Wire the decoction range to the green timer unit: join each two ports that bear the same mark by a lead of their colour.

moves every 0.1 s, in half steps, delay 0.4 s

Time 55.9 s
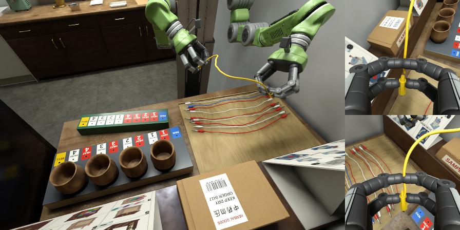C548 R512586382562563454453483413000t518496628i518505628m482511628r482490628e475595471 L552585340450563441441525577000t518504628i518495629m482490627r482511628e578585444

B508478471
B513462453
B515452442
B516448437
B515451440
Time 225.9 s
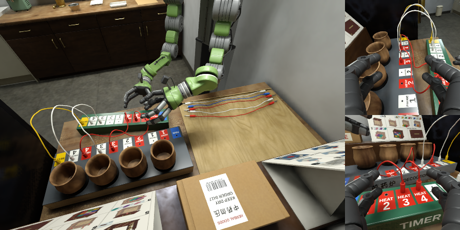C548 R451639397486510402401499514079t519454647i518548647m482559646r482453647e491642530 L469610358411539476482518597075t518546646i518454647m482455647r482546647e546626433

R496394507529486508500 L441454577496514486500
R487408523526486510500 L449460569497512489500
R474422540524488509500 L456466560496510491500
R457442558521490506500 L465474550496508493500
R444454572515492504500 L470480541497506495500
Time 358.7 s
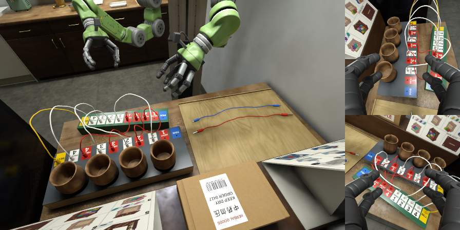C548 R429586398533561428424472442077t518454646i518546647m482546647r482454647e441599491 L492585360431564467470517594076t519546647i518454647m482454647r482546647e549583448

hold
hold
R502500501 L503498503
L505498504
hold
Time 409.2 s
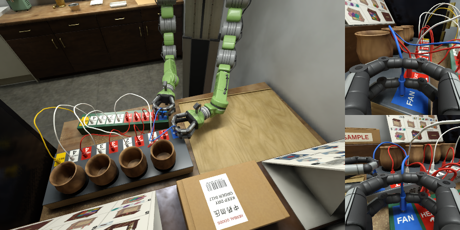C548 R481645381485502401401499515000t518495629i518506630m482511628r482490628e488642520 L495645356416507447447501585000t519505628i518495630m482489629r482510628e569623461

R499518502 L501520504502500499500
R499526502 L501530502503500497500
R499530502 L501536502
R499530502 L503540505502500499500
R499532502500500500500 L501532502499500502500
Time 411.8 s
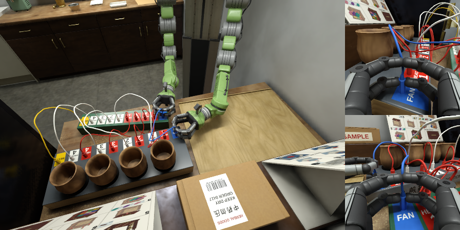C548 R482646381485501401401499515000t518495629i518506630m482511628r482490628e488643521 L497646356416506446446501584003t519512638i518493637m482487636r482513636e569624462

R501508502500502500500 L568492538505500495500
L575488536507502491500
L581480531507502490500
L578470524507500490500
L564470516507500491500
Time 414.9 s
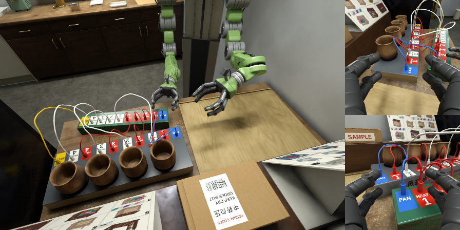C548 R484641397484507401401499516077t518454647i518547647m482557647r482454646e487642538 L524614368417540460460510591077t519546647i518453647m482454647r482547647e580612466

R507406498525476515500 L495460503501508488500
R504408501522474517500m500499500 L495460503499506487500
R503410503522476517500 L497460503499506487500
R503412503524476517500 L497460503501506490500
R504416501524476517500 L497462503501506490500
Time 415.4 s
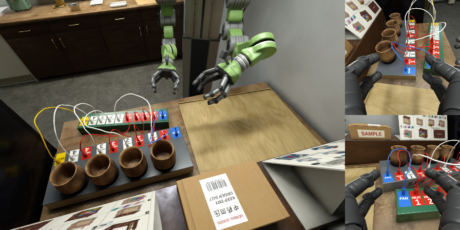C548 R486621403497526403401488500076t518454647i518546647m482547647r482454646e488636532 L524600368420551467470514594077t519546647i518453647m482454647r482547647e578601458

R503422497524476517500 L498466501501506490500
R501426496525478515500 L498468501501506490500
R501428498525478515500 L497470503501506490500
R499442502519482514500 L497476503500504492500
R499460504514488510500 L497482503499504496500
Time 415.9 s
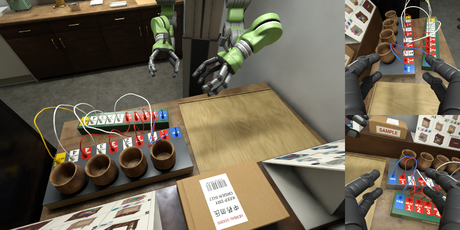C548 R488599403511545412407475475076t518454647i518546647m482546647r482454646e485622511 L523591369424559472477516596077t519546647i518453647m482454647r482547647e577592453

R499480504
hold
R499500504500500500500
R499500504
hold
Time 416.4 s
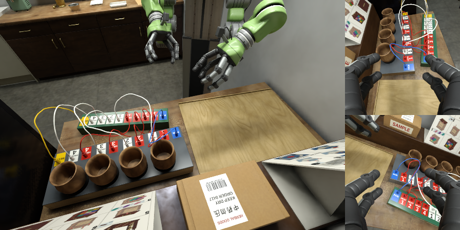C548 R488585402518561423415470456076t518454647i518546647m482546647r482454646e483607498 L523585369427564475482517597077t519546647i518453647m482454647r482547647e576585450

hold
L501498504
hold
hold
hold
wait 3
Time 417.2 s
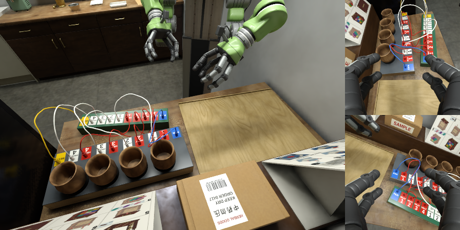C548 R488585402518561423415470456076t518454647i518546647m482546647r482454646e483607498 L523585369427563475482517597077t519546647i518453647m482454647r482547647e576586450

hold
hold
hold
hold
hold
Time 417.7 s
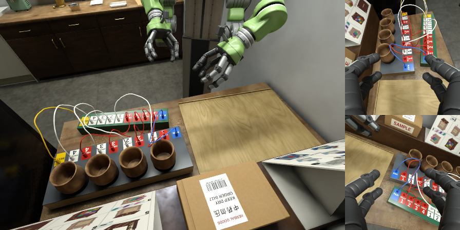C548 R488585402518561423415470456076t518454647i518546647m482546647r482454646e483607498 L523585369427563475482517597077t519546647i518453647m482454647r482547647e576586450

hold
hold
hold
hold
hold
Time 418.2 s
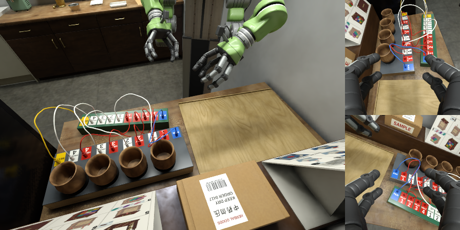C548 R488585402518561423415470456076t518454647i518546647m482546647r482454646e483607498 L523585369427563475482517597077t519546647i518453647m482454647r482547647e576586450

done
